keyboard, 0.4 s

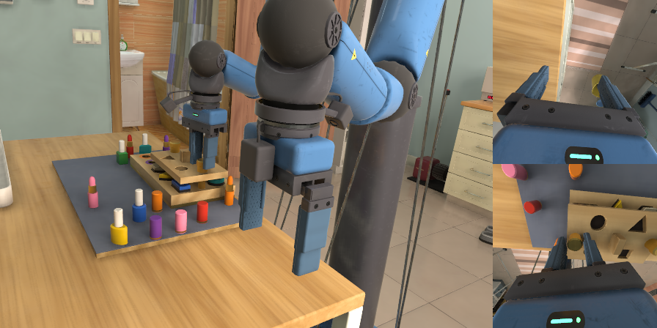R -78 299 877, -1 100 0, -73 0 68, 34. L 49 224 407, 0 100 0, 53 0 -85, 94. Base. Camera 409, 2 32 95, 100 -7 0

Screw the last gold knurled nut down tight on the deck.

R> x12
